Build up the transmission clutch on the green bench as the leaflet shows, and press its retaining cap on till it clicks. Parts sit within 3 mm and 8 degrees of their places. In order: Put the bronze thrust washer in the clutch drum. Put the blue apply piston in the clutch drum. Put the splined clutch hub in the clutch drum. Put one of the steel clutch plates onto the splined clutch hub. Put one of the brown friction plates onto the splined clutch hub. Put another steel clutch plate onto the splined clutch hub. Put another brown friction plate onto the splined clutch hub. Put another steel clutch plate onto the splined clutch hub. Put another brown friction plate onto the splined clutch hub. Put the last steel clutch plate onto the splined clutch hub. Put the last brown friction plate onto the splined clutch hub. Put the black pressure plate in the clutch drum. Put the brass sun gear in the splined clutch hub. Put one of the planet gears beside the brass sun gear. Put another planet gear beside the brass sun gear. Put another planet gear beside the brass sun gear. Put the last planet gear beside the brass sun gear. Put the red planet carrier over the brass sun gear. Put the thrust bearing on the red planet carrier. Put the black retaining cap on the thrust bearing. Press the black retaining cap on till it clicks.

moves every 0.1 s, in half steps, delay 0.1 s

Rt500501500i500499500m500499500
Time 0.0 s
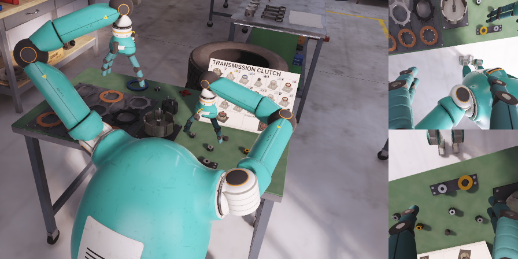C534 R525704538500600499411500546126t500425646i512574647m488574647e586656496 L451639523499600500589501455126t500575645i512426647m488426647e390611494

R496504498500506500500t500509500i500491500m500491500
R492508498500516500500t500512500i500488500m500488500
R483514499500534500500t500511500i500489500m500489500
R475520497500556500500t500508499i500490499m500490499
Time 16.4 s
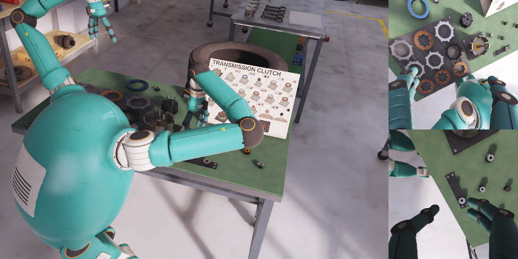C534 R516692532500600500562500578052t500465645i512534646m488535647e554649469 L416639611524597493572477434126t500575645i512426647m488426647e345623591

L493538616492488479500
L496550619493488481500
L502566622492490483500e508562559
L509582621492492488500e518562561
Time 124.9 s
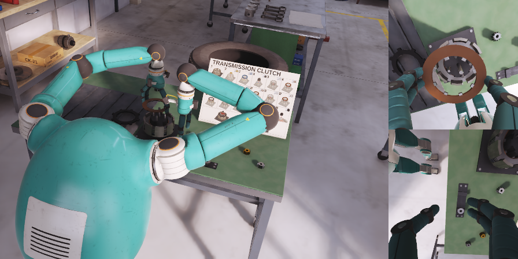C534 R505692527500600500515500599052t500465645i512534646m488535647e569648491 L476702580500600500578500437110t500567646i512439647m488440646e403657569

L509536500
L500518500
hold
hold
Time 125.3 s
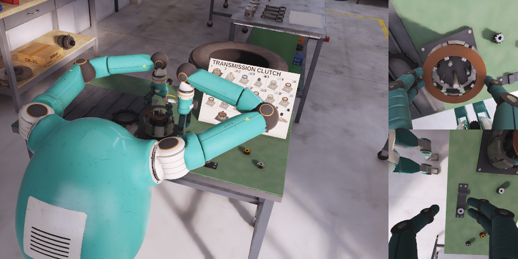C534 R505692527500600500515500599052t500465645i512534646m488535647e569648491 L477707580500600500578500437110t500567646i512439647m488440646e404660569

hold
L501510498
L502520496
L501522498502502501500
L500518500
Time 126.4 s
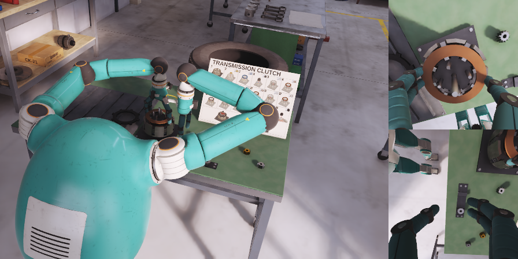C534 R505692527500600500515500599052t500465645i512534646m488535647e569648491 L477711580500600501577501437110t500567646i512439647m488440646e403662570

Lt500502500i500498500m500498500
Lt500503500i500497500m500497500
Lt500504500i500497500m500497500
Lt500506500i500492500m500491500
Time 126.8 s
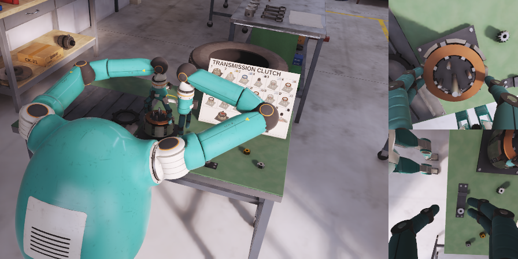C534 R505692527500600500515500599052t500465645i512534646m488535647e569648491 L477711580500600501577501437117t500570645i512435647m488436646e403662570

Lt500506500i500491500m500489500
Lt500504500i500493500m500492500
Lt500501500
hold
hold
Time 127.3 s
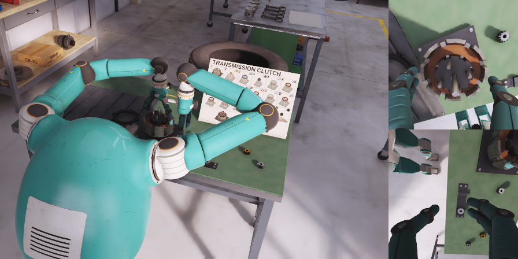C534 R505692527500600500515500599052t500465645i512534646m488535647e569648491 L477711580500600501577501437126t500575645i512426647m488426646e403662570

hold
L500488500
L500470500
L499446502
L498432504500498500500
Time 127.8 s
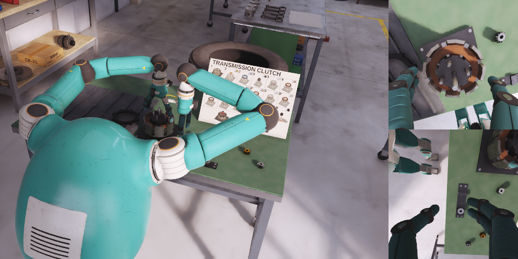C534 R505692527500600500515500599052t500465645i512534646m488535647e569648491 L477705580500600501578501437126t500575645i512426647m488426646e404659569

L489438519500492500500
L476458538500484500500
L463488556500474500500
L457514566500466500500
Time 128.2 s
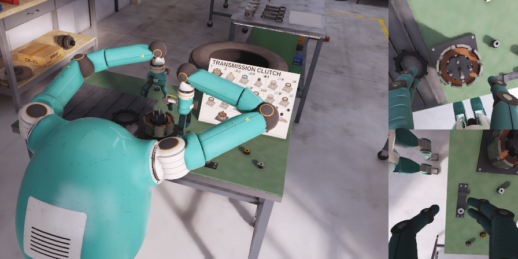C534 R505692527500600500515500599052t500465645i512534646m488535647e569648491 L474696585500600501583501444126t500575645i512426647m488426646e403654569

L445532567498458499500
L434536562498454499500
L421538547500452500500
L414538533500452500500
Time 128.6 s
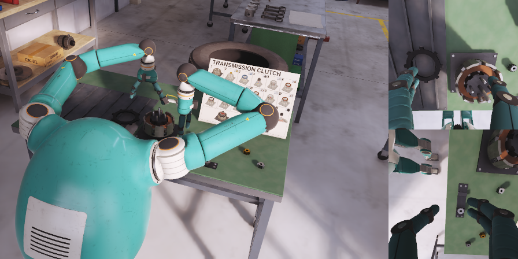C534 R505692527500600500515500599052t500465645i512534646m488535647e569648491 L459703600500600501597500476126t500575645i512426647m488426646e391658571

L411534517500456500500
L414532505499460502500
L429534501499468502500
L447536500498478499500
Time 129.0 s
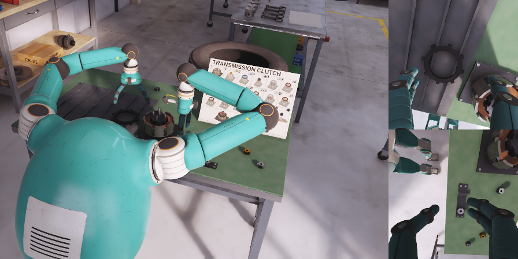C534 R505692527500600500515500599052t500465645i512534646m488535647e569648491 L441711602500600501600500506126t500575645i512426647m488426646e374662571

L471532502498488499500
L488526501
L498516499
hold
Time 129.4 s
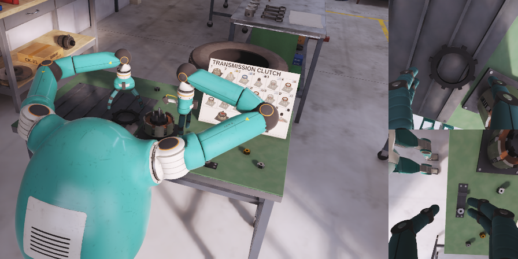C534 R505692527500600500515500599052t500465645i512534646m488535647e569648491 L437716602500600500599500511126t500575645i512426647m488426646e369665570

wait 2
L500510500
L499524497
L498542495
L498552495501502503500e496516500
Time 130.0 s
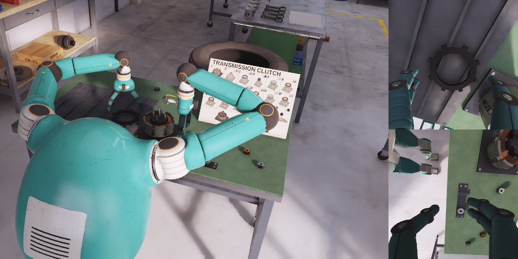C534 R505692527500600500515500599052t500465645i512534646m488535647e569648491 L437720602500600500599500511126t500575645i512426647m488426646e369667570

L497550497
L498536499500500500500
L500522500
L500516500
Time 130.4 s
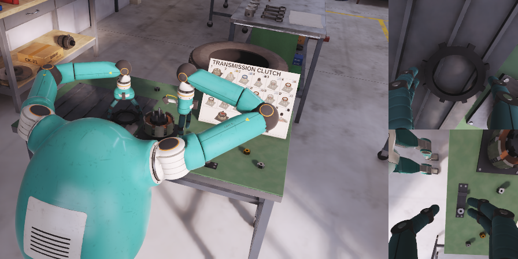C534 R505692527500600500515500599052t500465645i512534646m488535647e569648491 L437729601499600500599501511126t500575645i512426647m488426646e369670570

L500510500
hold
hold
Lt500494500i500505500m500506500
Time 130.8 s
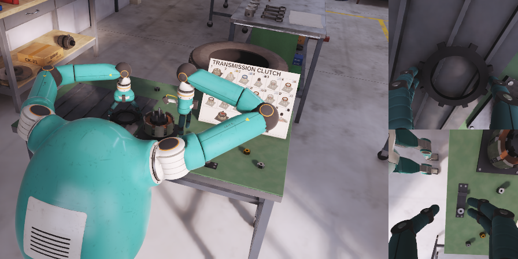C534 R505692527500600500515500599052t500465645i512534646m488535647e569648491 L437731601499600500599501511126t500575645i512426647m488426646e369671570

hold
Lt500494500i500505500
Lt500500501i500505500m500506500
Lt500501501i500506501m500506501
Li500506501m500507501
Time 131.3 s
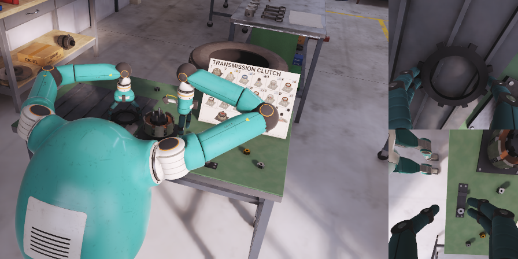C534 R505692527500600500515500599052t500465645i512534646m488535647e569648491 L437731601499600500599501511123t500571645i512431646m488432646e369671570

Li500506501m500506501
Li500506500m500506500
Lm500506500
Li500506500m500506500
Li500506501m500506501
Li500507501m500502501
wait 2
Lt500493501i500504501m500505501
Lt500484503i500511502m500512502
Lt500475504i500518502m500519502
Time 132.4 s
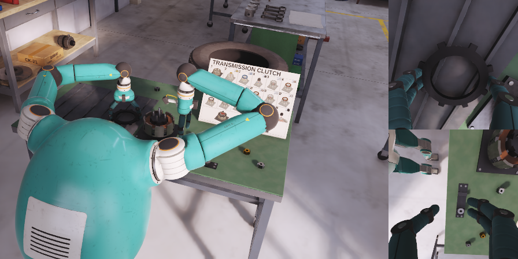C534 R505692527500600500515500599052t500465645i512534646m488535647e569648491 L436730601499600500599501511115t500571646i512439646m488439646e369670570

Lt500475504i500522502m500522502
L500494500t500475503i500523501m500524501
L500478500
L501454489
L502434468m500522501
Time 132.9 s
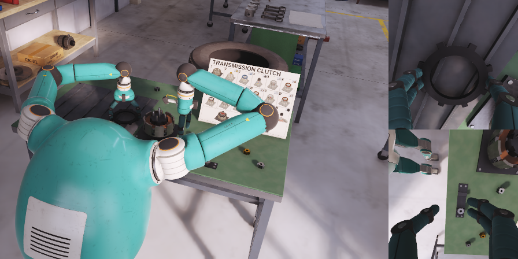C534 R505692528500600500515500599052t500465645i512534646m488535647e569648491 L437728601499600500599501511112t500569646i512440646m488440647e368668570

L502432442
L502444419
L502456404
L503462398
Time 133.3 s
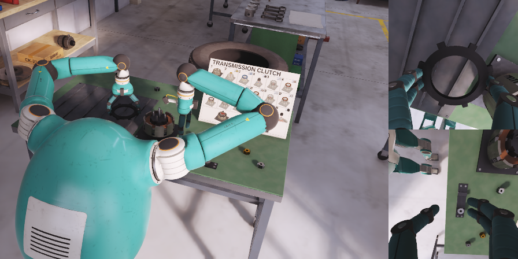C534 R505692527500600500515500599052t500465645i512534646m488535647e569648491 L437715587500600501599500511112t500569646i512440646m488440647e364663569

L509458399
L518452403e518468499
L539446423e540466505
L565442453e568466509
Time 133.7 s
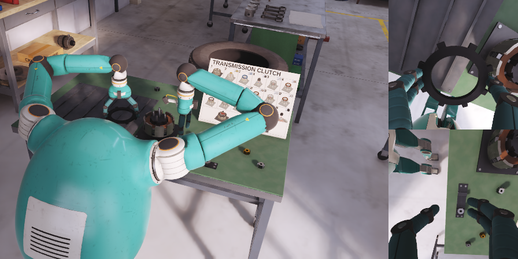C534 R505692527500600500515500599052t500465645i512534646m488535647e569648491 L439706566500600501599500511112t500569646i512440646m488440647e367656569

L582442489e586468509
L588448525
L587456544499500497500
L585464554500500496500
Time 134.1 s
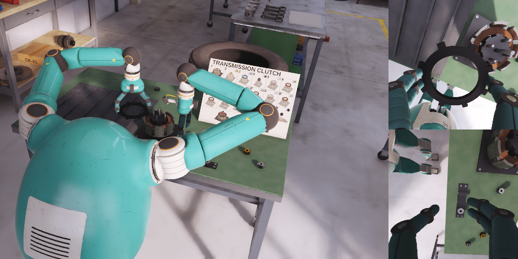C534 R505692527500600500515500599052t500465645i512534646m488535647e569648491 L457695566499600500599501511112t500569646i512440646m488440647e386651570

L582482557
L578508555500500500500
L561540544
L537564526502500501500
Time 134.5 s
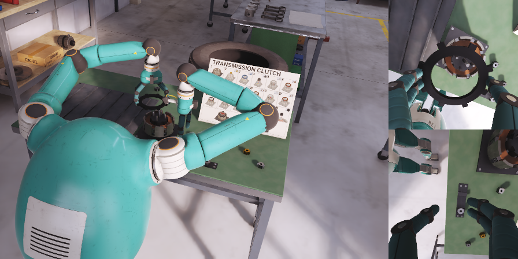C534 R505692527500600500515500599052t500465645i512534646m488535647e569648491 L474693578500600499599500511112t500569646i512440646m488440647e403652568

L517568512
L505550504
L499528502
hold
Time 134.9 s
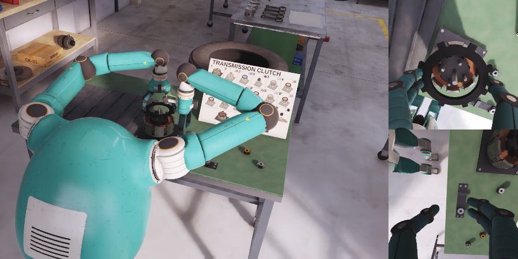C534 R505692528500600500515500599052t500465645i512534646m488535647e569648491 L477705580500600500599500511112t500569646i512440646m488440647e404658569

L500500500
hold
hold
L501510498
L499522497502500501500
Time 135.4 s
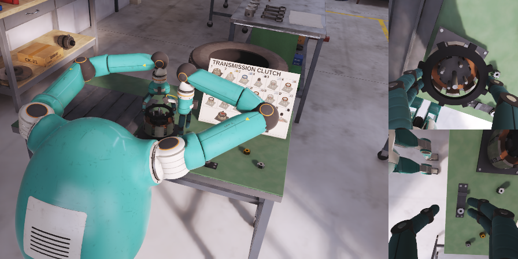C534 R505692527500600500515500599052t500465645i512534646m488535647e569648491 L477706580500600500599500511112t500569646i512440646m488440647e404658569

L499526497
L500520500
L500512500
hold
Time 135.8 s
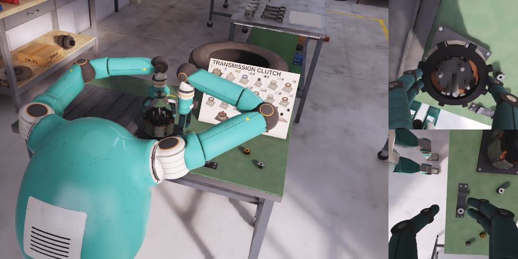C534 R505692527500600500515500599052t500465645i512534646m488535647e569648491 L477712580499600501599501511112t500569646i512440646m488440647e404661569

hold
L500500500t500480503i500516501m500516501
Lt500493502i500505501m500505501
Lt500501500i500499500m500499500
Lt500502500i500498500m500498500
Lt500503500i500497500m500497500
L500498500500500500500t500504500i500493500m500493500
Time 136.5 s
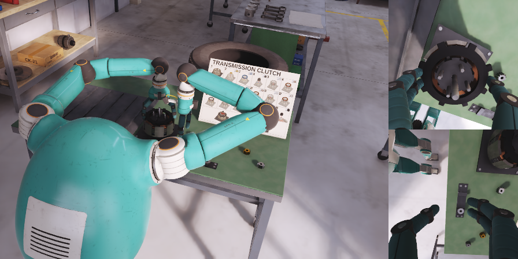C534 R505692527500600500515500599052t500465645i512534646m488535647e569648491 L477712580499600501599501511115t500571645i512438646m488439646e404661569

Lt500505500i500488500m500488500
Lt500503500
hold
Lt500499500
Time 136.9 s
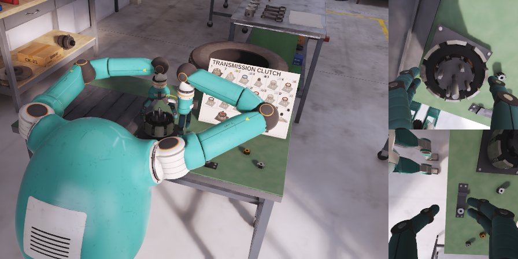C534 R505692527500600500515500599052t500465645i512534646m488535647e569648491 L477712580499600501599501511126t500576645i512426646m488427646e404660569

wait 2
R514504504t500505500i500495500m500495500 L500486500
R532510512 L500470500
R558518522500498500500m500494500 L498446499
R580524528500496500500m500497499 L495430498
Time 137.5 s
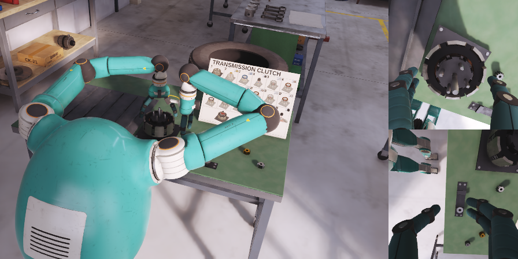C534 R509694529500600500515500599045t500469645i512530646m488531647e571650487 L477707580499600501599501511126t500575645i512426646m488426646e404657569

R592528533500494500500t500507499i500495499m500494499 L479428493
R594530534501494498500t500503500i500498500m500497500 L458442485
R596530535501494498500t500500501i500499500m500501500 L435466479
R596530535501494498500m500502500 L419486474
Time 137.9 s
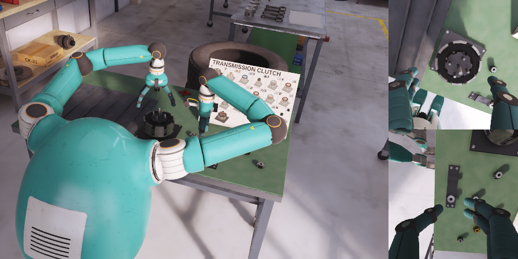C534 R529700536500600500511500599036t500473645i512527646m488526646e575653477 L471694578499600501599501511126t500575645i512426646m488426646e396651569

R596530535501494498500t500498500i500501500m500502500 L409498469
R596530535501494498500 L405500468
R596530535500494500500 L403500467
R595530537500494500500 L403500467498500499500
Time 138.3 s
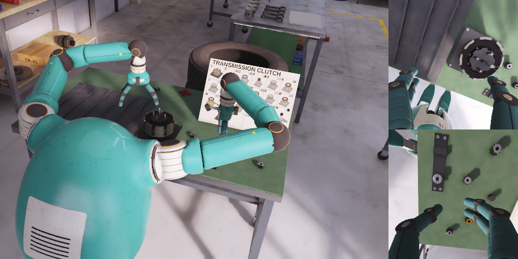C534 R550707544500600500507500600040t500471645i512528646m488528646e576656474 L451693571500600501599500511126t500575645i512426646m488426646e376651569

R593528536501494498500e500508509 L403500467e404494478
R590530534 L404500469e403492471
R575530528503496499500 L412500471e416494468
R558534522 L424500474
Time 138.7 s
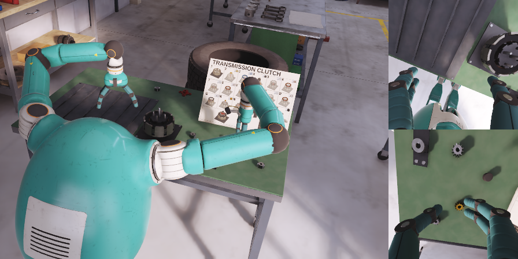C534 R570713551500600500503500600040t500471645i512528646m488528646e576659477 L431693564500600501599499511126t500575645i512426646m488426646e355651563

R534532513 L447498482
R513530506 L466500489
R504518502 L485500493
hold
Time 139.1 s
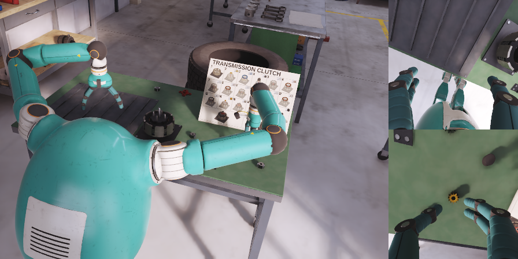C534 R576720554500600500502500600040t500471645i512528646m488528646e576662478 L420693561500600500599500511126t500575645i512426646m488426646e347650559

L500500500
hold
hold
R498508499500494500500
R498518499500486500500
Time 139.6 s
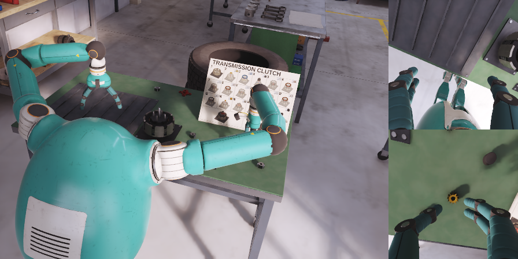C534 R576720554500600500502500600040t500471645i512528646m488528646e576662478 L420693560500600500599500511126t500575645i512426646m488426646e347650559

R501530498498476499500
R501538498500468500500
R500538500500476500500
R500532500
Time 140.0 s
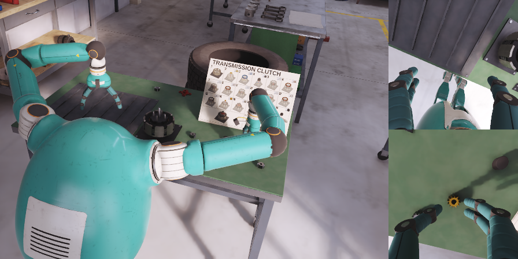C534 R576727553500600500483500599040t500471645i512528646m488528646e577664478 L420693561500600500599500511126t500575645i512426646m488426646e347650559

R499524502500498500500
R500516500
R500508500
hold
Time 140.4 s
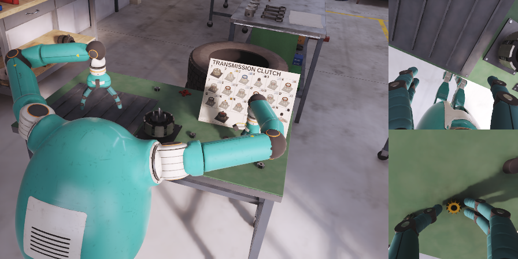C534 R576732553500600500481500598040t500471645i512528646m488528646e577666479 L420693561500600500599500511126t500575645i512426646m488426646e347650559

hold
R500500500
Rt500504500i500496500m500496500
Rt500505500m500495500
Ri500496500
Rt500505500i500496500m500495500
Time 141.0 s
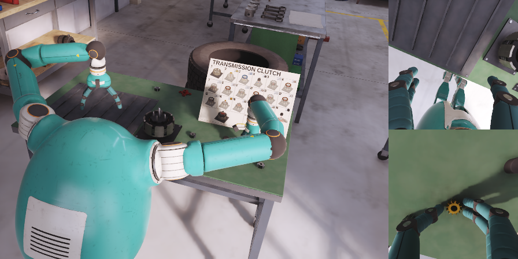C534 R576732553500600500481500598033t500475645i512525646m488524646e577666479 L420693560500600500599500511126t500575645i512426646m488426646e347650559

Rt500505500i500496500m500495500
Ri500496500
Rt500505500i500496500m500495500
Rt500505500i500496500m500495500
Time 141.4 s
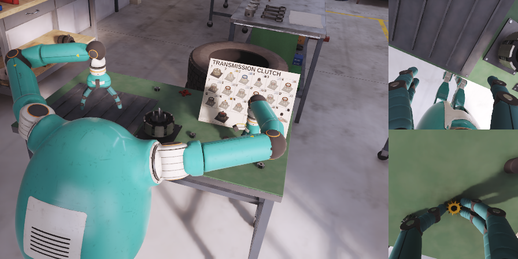C534 R576732553500600500481500598023t500480646i512520646m488519647e577666479 L420693560500600500599500511126t500575645i512426646m488426646e347650559

Rt500499500i500496500m500498500
Rt500504498i500498499m500497499
Rt500509496i500494498m500494497
Rt500515495i500492497m500491497
R500498500t500513495
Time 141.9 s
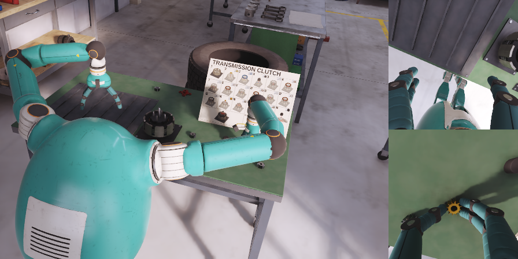C534 R576732553500600500481500598021t500481645i512519646m488519646e577666479 L420693560500600500599500511126t500575645i512426646m488426646e347650559

R500484500t500510497i500493498
R496466500t500507498i500494499m500492498
R478448505501498498500i500494498
R458438510500496500500
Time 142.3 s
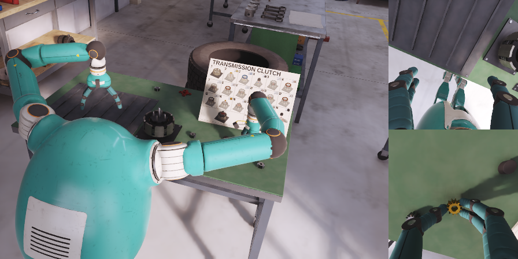C534 R574725554500600500481500598021t500481645i512519646m488519647e576664479 L420693560500600500599500511126t500575645i512426646m488426646e347650559

R434446518500494500500t500508497m500493498e492484523
R417462523500492500500e489490534
R405470525500492500500e485494542
R402470526500492500500e482494544
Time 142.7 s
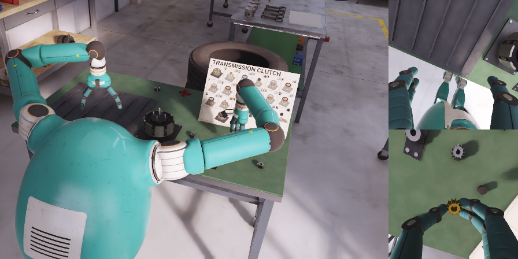C534 R560717558500600500476500597021t500481645i512519646m488519647e575662483 L420693560500600500599500511126t500575645i512426646m488426646e347650559

R400470527500490500500
R400474527499490502500
R400474527499490502500
R400470527499490502500
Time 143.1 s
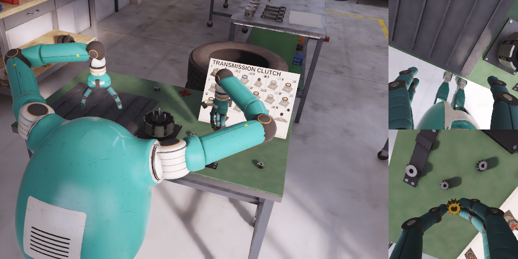C534 R536710564500600500469500595021t500481645i512519646m488519647e569661497 L420693561500600500599500511126t500575645i512426646m488426646e347650559

R400470527500490500500
R400470527500490500500e453486564
R402470528500490500500e450484561
R401470525499490502500e443484562
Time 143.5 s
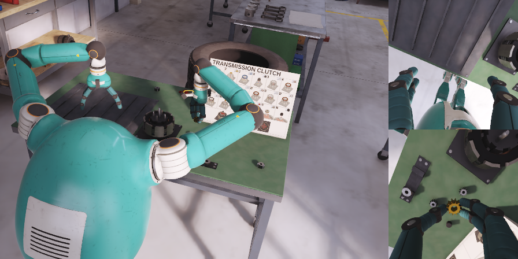C534 R514703570500600500462500592021t500481645i512519646m488519647e559659511 L420693560500600500599500511126t500575645i512426646m488426646e347650559

R400470527500490500500
R400470527502490501500
R402472526502490501500
R405472525500492500500e428468542
